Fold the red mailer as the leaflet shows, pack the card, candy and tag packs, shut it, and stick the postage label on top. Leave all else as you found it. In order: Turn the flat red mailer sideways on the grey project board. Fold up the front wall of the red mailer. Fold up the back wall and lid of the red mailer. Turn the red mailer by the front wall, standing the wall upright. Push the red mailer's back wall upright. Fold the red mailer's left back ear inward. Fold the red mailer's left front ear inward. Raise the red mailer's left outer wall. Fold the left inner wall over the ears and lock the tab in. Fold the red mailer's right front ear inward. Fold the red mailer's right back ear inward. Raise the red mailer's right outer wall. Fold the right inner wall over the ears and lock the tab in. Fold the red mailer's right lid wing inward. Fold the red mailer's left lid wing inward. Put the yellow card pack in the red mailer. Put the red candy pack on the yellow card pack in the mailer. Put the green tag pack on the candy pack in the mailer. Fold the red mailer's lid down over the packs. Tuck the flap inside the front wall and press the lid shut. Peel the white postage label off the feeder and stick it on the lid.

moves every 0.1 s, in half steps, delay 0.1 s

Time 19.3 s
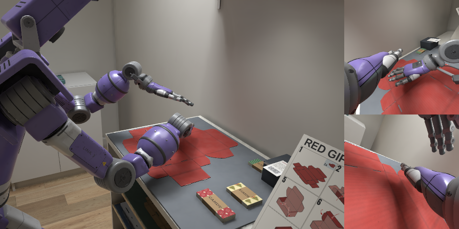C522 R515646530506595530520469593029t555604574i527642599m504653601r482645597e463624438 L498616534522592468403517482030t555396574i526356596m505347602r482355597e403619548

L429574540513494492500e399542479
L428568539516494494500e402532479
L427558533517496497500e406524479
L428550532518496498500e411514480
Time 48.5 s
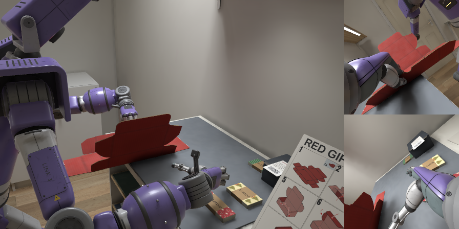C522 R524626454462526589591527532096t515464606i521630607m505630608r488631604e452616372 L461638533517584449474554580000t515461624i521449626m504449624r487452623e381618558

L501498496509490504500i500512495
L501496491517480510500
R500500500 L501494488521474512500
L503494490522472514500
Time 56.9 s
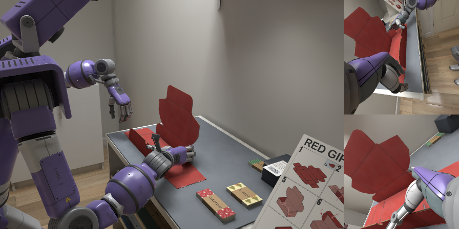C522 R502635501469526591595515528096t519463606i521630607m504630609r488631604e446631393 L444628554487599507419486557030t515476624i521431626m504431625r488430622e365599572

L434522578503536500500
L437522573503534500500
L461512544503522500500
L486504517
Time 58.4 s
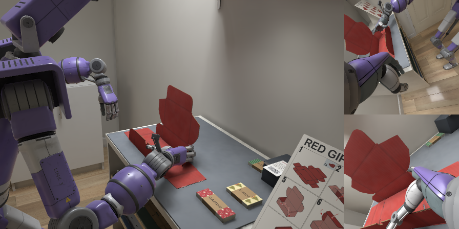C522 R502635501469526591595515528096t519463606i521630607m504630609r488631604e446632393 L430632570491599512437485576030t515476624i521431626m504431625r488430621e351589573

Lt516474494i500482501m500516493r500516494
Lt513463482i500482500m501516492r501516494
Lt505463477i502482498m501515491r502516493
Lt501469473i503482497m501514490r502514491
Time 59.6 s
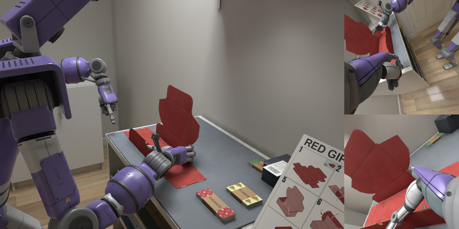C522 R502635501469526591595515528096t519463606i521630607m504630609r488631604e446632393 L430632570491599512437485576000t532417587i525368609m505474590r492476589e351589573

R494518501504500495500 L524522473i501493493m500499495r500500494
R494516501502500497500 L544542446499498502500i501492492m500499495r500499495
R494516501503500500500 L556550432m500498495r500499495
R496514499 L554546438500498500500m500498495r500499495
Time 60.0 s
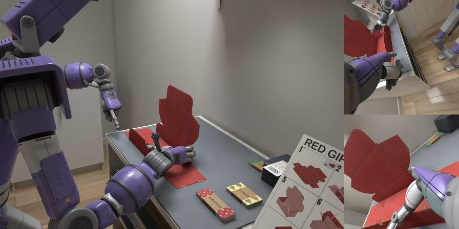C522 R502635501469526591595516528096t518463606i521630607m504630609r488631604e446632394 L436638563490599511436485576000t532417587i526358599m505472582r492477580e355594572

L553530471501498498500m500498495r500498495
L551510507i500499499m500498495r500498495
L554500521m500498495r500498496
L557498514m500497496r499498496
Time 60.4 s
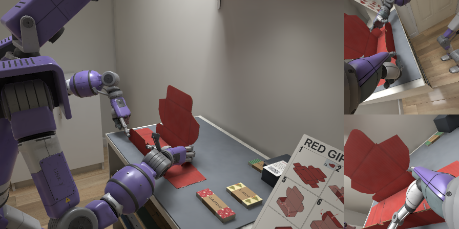C522 R502635501469526591595517527096t516463606i521630607m504630609r488631604e446632394 L447643559490599512436485575000t532417587i527356597m505470575r492474573e366603570

R497516500 L559500500500502500500i500497495m500497496r499498496
Ri500499501 L559500490500506500500i498495493m500497496r499497496
R494516501502498497500 L555500478500510500500i497495493m500497496r500497496
Ri500497503 L552500469501514498500i492495493m500497496r500497496
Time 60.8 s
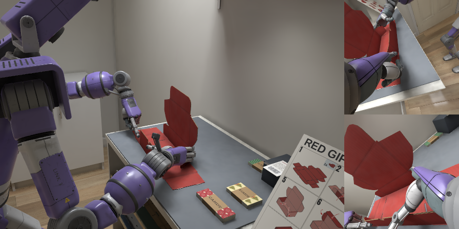C522 R503635500470526592595517526096t516464606i520632604m504630609r488631604e446632394 L459643558490599512439484578000t532417587i531358598m505466570r491471568e379606568

Rt484502499i501496504 L545500458501514498500i487495492m500497496r500497496
Ri501495505 L536500450501516498500i487494493m500496497r500497496
R489516509i502493506r500499501 L517506438500516500500i488494493m500497497r500497496
Rt485500498i502492507 L505508435502516501500i488494493r499497497
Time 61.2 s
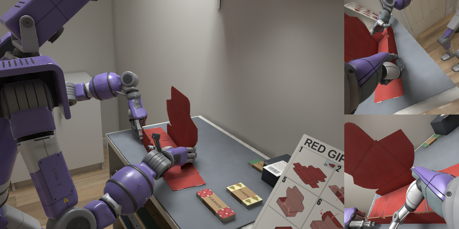C522 R504634499472526592595517525096t515465607i520634603m504630609r488632603e445632393 L465642551493599513450486585000t532417587i524371611m505461565r491467563e388607566

Ri502491508r499498502 L499510450500510503500i493492492r499496497
Rt486502499i502491508 L504504474i504487491
Rt487502499i501491506 L509472509502494501500i514489490m500499502r499496498
Ri500492505 L515444528502486501500i514487488m501498504r499496499
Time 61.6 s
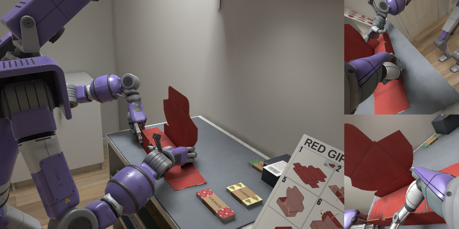C522 R504634500470526592595517526096t514463606i522630607m504630609r487630605e446632393 L465642545493599513456486588000t532417587i520368607m505460562r490463559e390608565

Rr500501500 L515440555502476501500i514489486m501498504
L510462579502470501500i506493490m501499502r500501501
Rt486501499i499497502 L506490601500468500500i492494493m500501499
Ri500498502 L503518608500468500500i487494493m500501498r501502501
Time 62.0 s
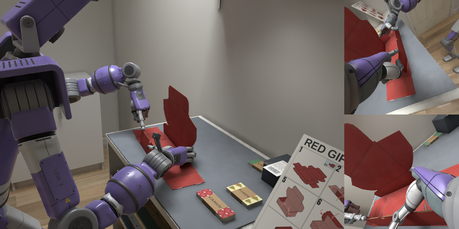C522 R502635501469526592595518527096t515464606i522625610m504630609r487631605e446632394 L468632557491599513442485580000t532417587i538354593m506459566r489460558e392603568

Ri500501500 L502534607500472500500i489499500
Ri500501500 L509538600500478500500i495502504
Ri500501500 L532534572i499503503r500501500
Rt487502500i500501499 L555530540503500500500i501503503
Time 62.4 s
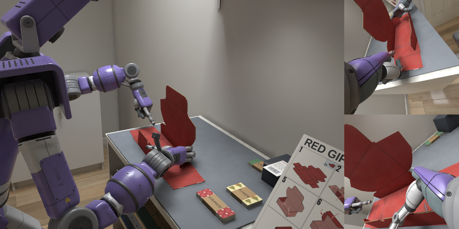C522 R502635501469526591595517527096t515463605i521628609m504630609r487631605e446632394 L470640580489599510429485568000t532417587i526354594m506460564r490462559e394600569

L557520496503506500500i501503503
L543510467
Ri499500500 L507502463501500498500
L471498472501494498500
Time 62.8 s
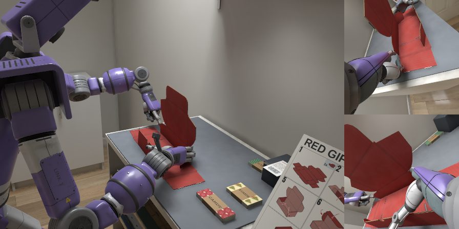C522 R502635501469526591595518528096t516463606i521629608m504630609r487631605e446632394 L478642576489599511430485570000t532417587i527357596m506460564r490463559e401600566

Rt487503500i500501499 L457498474500488500500
Rt487503501 L458498465499484502500i500501502
L465498460499482502500i501503504
Rt487503501 L467498457500482500500i501503504
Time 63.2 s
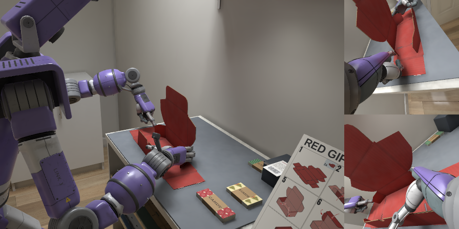C522 R502635501468526591594517528096t516464606i521630607m504630609r487631605e446632394 L469642569488599510423484562000t532417587i526358598m506460564r490463559e389605567

L471498455498480499500i502501501
L479498453498480499500i502498498
L487500449499480502500i502495494
Rt487502500 L494500447499480502500i501494492
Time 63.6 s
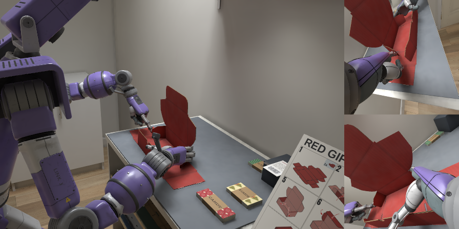C522 R502635501468526591594517528096t516464606i521630607m504630609r487631605e446632394 L465641560487599508415485551000t532417587i527358599m506460564r490463559e382607567

L504500446500480500500i500494492
L515500449500480500500i499497495
L525504451499482502500i498501500
L534508453499482502500t500501498i498504504
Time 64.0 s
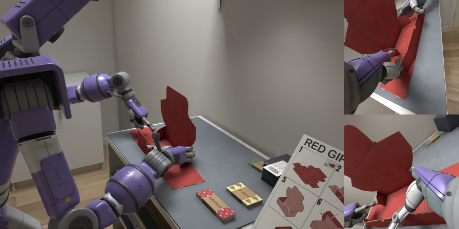C522 R502635501468526591594518528096t516464606i521630606m504630609r487631605e446632394 L466640550487599506408485537000t530416586i527353592m506460564r490463559e381610565

Ri501499501 L540514458499480502500t501503499i498507508
L545516468500478503500t503504500i500506508
Rr501500499 L533504489t501500500i501505506
L511498498t500498501i502504506
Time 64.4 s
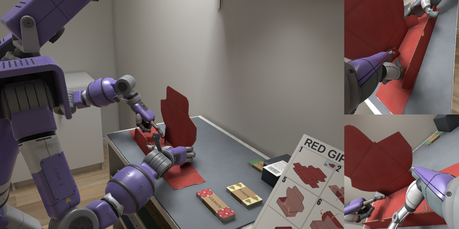C522 R502635501468526591594518528096t516464606i521630607m504630609r487631605e446632393 L474642542485599503404485523000t532420585i526360601m506460564r490463559e389614560

L488482506503506500500t499497501i502500501
L476462510501512498500t499498502i502495495
L471444516500514500500t500499501i501492490
L470440525499512502500i499494493
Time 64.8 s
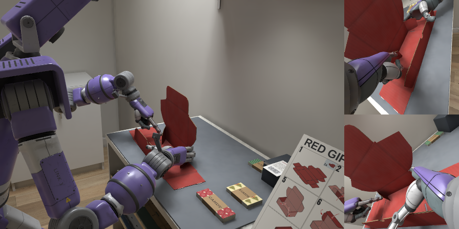C522 R502635501468526591594517528096t516464606i521630607m504630609r488631604e446632393 L471636543486599505405485528000t531417587i528360601m506460564r490463559e389612562

Rt487502499 L464448540499508502500
L461464548i499500500
L475484534i500502501
L491496516500500500500i500501501
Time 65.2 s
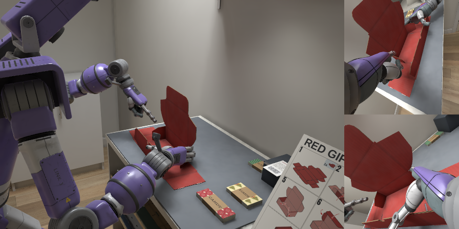C522 R502635501468526591594517528096t515463605i521630607m504630609r488631604e446632393 L464626551486599505407485533000t531417587i527356596m506460564r490463559e384606567

L500502503
hold
Rt488503501
L493502500500506500500
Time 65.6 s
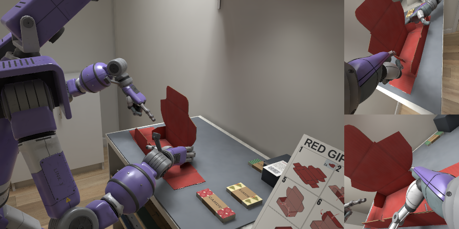C522 R502635501468526591594518528096t515463605i521630607m504630609r488631604e446632394 L463626552486599505407485533000t531417587i527356596m506460564r490463559e382606568

R496516499504504495500 L474504501500518500500
R492514497504506495500 L459506505500528500500
R492514497502506494500 L455506504500532500500
R495516496502508494500 L457510506500534500500
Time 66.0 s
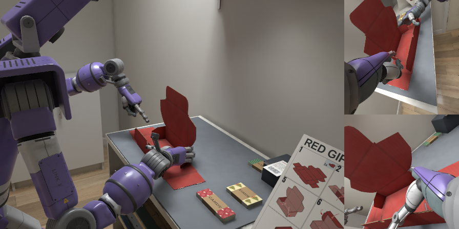C522 R502635500471526592595517525096t516463606i521630607m504630609r488631604e445632394 L457627553487599507412485546000t531417587i527356596m506460564r490463559e378605569

R495516496504508495500 L462512505499532502500
R492516497504508495500 L464520509499532502500
R494516498502508497500 L471534513502532501500
R495516496502508497500 L480552520500532500500
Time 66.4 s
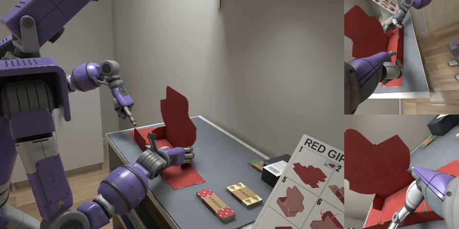C522 R502634499476526594596517520096t516463606i521630607m504630609r488631604e441634395 L449630554489599510426485566000t531417587i527356596m506460564r490463559e370603570

R495516496504508495500i499500500 L493570530499532502500
R497516498504506495500t487503501r499499501 L501566526499526502500
L502538514
L502510504
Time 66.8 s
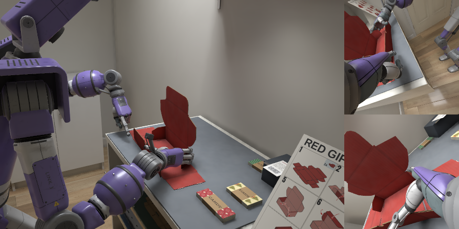C522 R501634498480526594597517516096t516464606i521630607m504630609r488632604e437635396 L447643559491599512441485579000t531417587i527356596m506460564r490463559e369605569

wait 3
Rr500498501
L502500501
hold
Rt488502500 L502500501
Rr500498502
L502500501
L503500502
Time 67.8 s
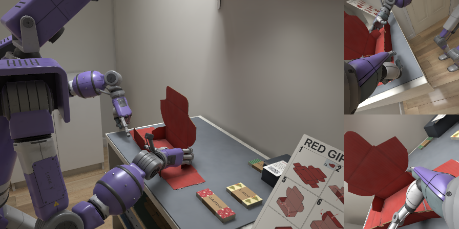C522 R501634498480526594597517516096t516464606i521630607m504630609r488631604e437635396 L447643559491599512441485579000t531417587i527356596m506460564r490463559e369605569

L516500512
L532502523
L547502524
L553500516
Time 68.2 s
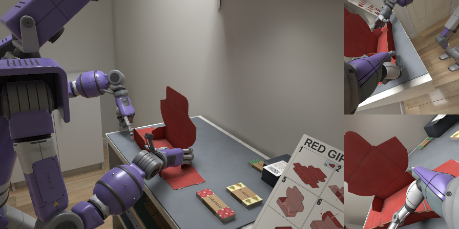C522 R501634498480526595597517516096t516464606i521630607m504630609r488631604e437635396 L452643562491599512441485579000t531417587i527356596m506460564r490463559e373605569

Rr499497501 L554500504
L551500495503502500500i498501500
L551500487503506500500i497501500
L547500482500508500500i496500500
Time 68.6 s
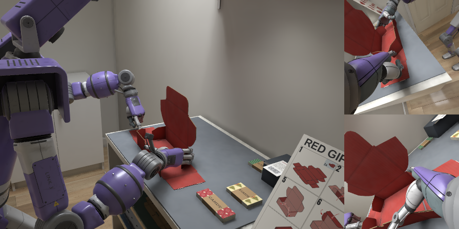C522 R501634498480526595597517516096t516464606i521630607m504630609r487631604e437635396 L463643562491599513442484580000t531417587i527357597m506460564r490463559e384606567

L529500487500506500500i497499499
Rr500498502 L512502494i499499499
Li502499499
Rt488502500 Li505500501
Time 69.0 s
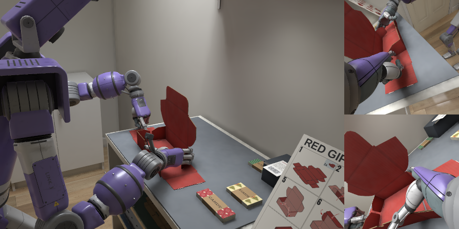C522 R501634498480526595597517516096t516464606i521630607m504630609r487631604e437635396 L468643560491599513445484582000t531417587i524357597m506460564r490463559e391606566

Rt488502499 Li507502503
Li506502502
Li503500500
Li498498497
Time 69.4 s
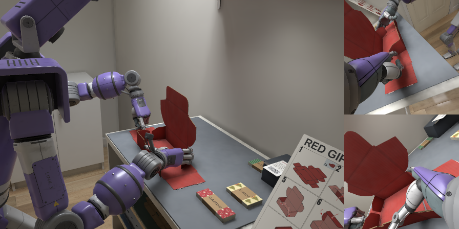C522 R501634498480526595597517516096t516463605i521630607m504630609r487631604e437636396 L468643560491599513445484582000t531417587i531359600m506460564r490463559e391606566

Li493496494
Rt488503501 Li490495492
Li490495492
L502502501i494495493
